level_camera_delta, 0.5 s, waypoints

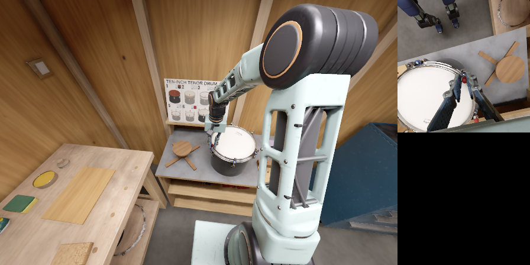R 76 559 459, -1 100 0, -99 0 11, 15. Base. Camera 808, 0 71 70, 100 0 0

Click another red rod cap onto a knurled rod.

R501496500500500500516
